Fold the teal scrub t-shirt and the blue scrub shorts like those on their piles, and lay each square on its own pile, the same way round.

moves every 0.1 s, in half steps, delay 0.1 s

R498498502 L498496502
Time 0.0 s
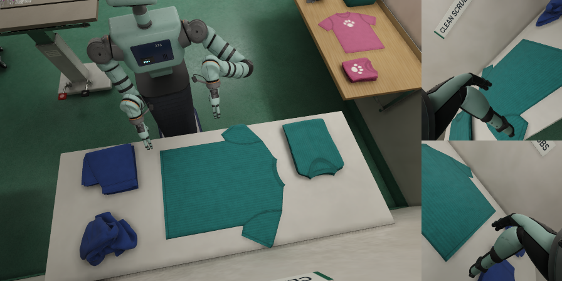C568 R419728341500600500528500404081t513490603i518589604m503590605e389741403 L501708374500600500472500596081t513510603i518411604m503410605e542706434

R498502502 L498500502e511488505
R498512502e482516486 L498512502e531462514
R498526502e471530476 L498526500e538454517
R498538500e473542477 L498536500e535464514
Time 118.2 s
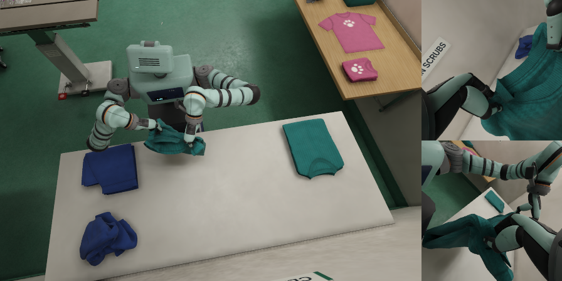C568 R436692334500600500599500511001t519541601i514557605m503552604e370705328 L476692322500600500516500599001t513475604i518461604m503461606e540680376

hold
R500496502500500500500
hold
hold
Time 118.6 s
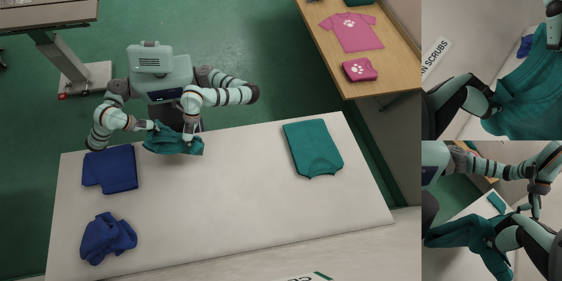C568 R434691334499600500599501513001t519541601i514557605m503552604e369705329 L475691323499600500513500599001t513475604i518461604m503461606e539679376

hold
hold
hold
hold
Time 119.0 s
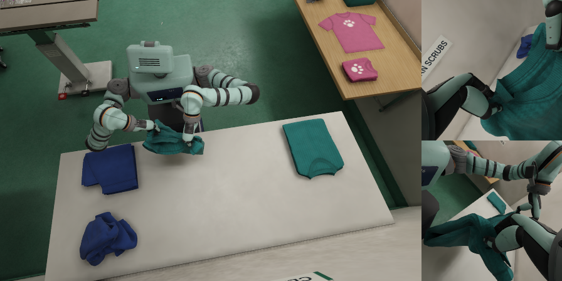C568 R434691334499600500599501513001t519541601i514557605m503552604e369705329 L475691323499600500513500599001t513475604i518461604m503461606e539679376

hold
hold
hold
hold
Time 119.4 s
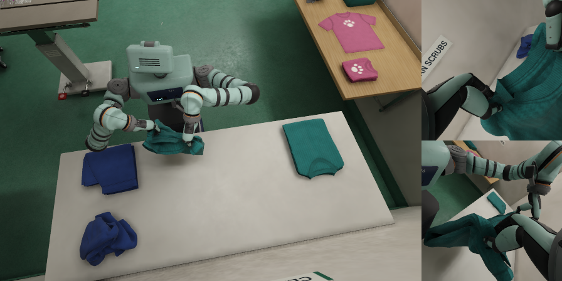C568 R434691334499600500599501513001t519541601i514557605m503552604e369705329 L475691323499600500513500599001t513475604i518461604m503461606e539679376

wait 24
R500498504496500500500
R500498504490500497500
R497496506486500496500
R497496506482500498500
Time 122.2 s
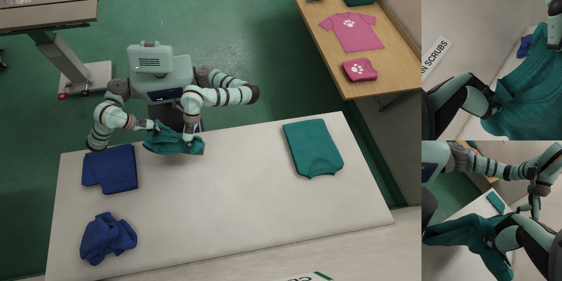C568 R435692334501600495599500513001t519541601i514557605m503552604e369706329 L475692323499600500513500599001t513475604i518461604m503461606e539679376

R499496506478500497500e490498501
R499498506476500495500
R497498506476500495500e490504501
R497496506476500495500
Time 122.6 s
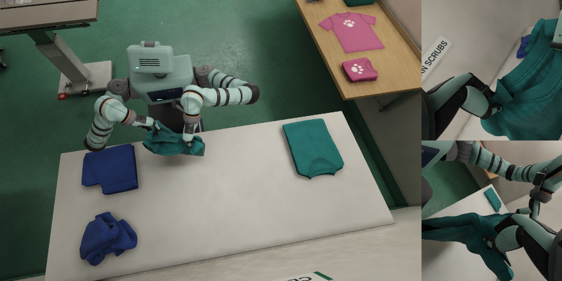C568 R434692334504598478599499513001t519541601i514557605m503552604e368705329 L475691323499600500513500599001t513475604i518461604m503461606e539679376

R497498506476500495500
R499498506476500495500
R499498506478500495500
R499498506480500498500
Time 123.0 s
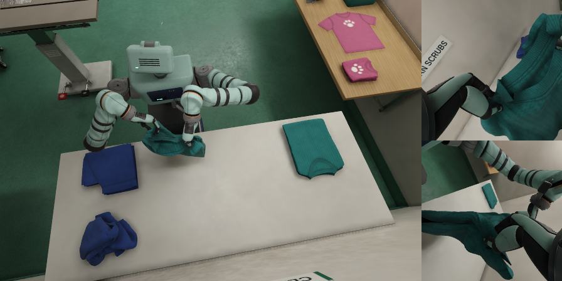C568 R434691334507592461599498514001t519541601i514557605m503552604e367706329 L475691323499600500513500599001t513475604i518461604m503461606e539679376

R500498504484500498500
R500498504488500497500i503472488m501490495
hold
hold
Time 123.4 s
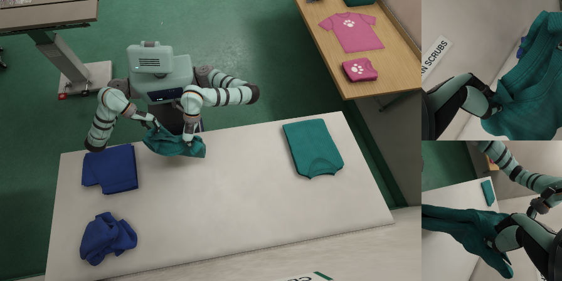C568 R434692334509587451599497514001t519541601i515557605m503552604e367708329 L475691323499600500513500599001t513475604i518461604m503461606e539679376

hold
hold
R498496504
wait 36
B500504501
B501511503
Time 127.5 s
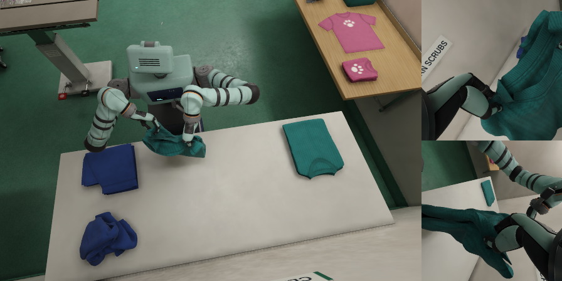C568 R434692334509587451599497514001t519541601i515557605m503552604e367707329 L475691323499600500513500599001t513475604i518461604m503461606e539679376

B502518505
B502524507
R510496503 B502530508
B503536510
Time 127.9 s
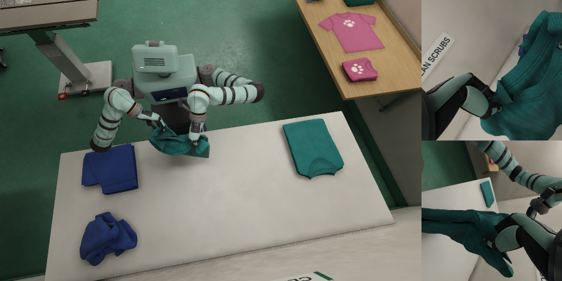C568 R442692335510587451599497515001t519541601i515557605m503552604e376707328 L483691324500600500512500599001t513475604i518461604m503461606e548679378

B503542512
B503547513
B504552514
B504556515
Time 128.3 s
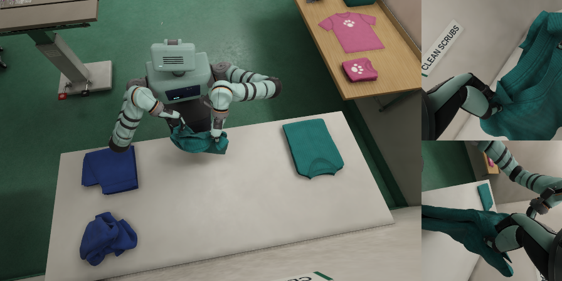C568 R464692338512587452598497519001t519541601i515557605m503552604e398707329 L505691328500600500508500600001t513475604i518461604m503461606e568679385

B504561517
B504564518
B505566518
B505567519
